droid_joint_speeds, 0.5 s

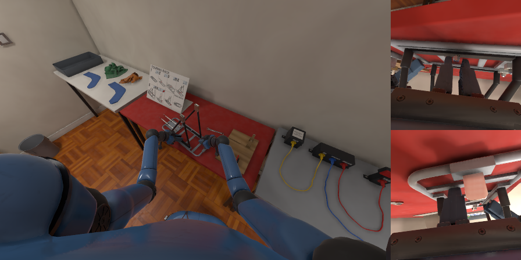R joints -18 19 71 32 -57 -49, 615 59 24, 38 59 -71, -84 55 0, 0. L joints 16 14 78 45 -75 -71, 613 209 37, 47 -57 -67, 77 64 0, 16. Torso joints 645. Base. Camera 103 13 805, 61 10 -78, 17 -99 0

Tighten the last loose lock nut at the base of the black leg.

[0.00, 0.00, -0.01, 0.00, 0.00, 0.00, 1.00, -0.43, -0.39, 0.49, -1.14, 0.82, 1.88, 0.83, 0.000, 0.000, 0.000, 0.000]
